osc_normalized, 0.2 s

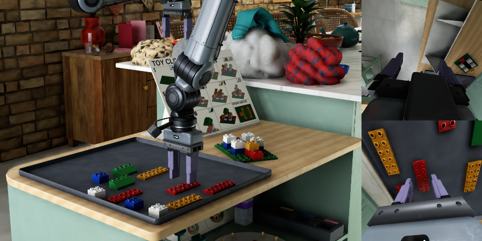R 5 -402 41, 0 0 -100, 0 100 0, 49. L 546 118 326, 0 0 -100, 0 -100 0, 94. Base. Camera -1076 -1389 540, 72 66 -24, 68 -74 0

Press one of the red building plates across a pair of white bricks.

[0.000, 0.000, -0.093, 0.000, -0.001, -0.014, -0.03, 0.000, 0.000, 0.000, 0.000, 0.000, 0.000, -1.00, 0.000, 0.000, 0.000]
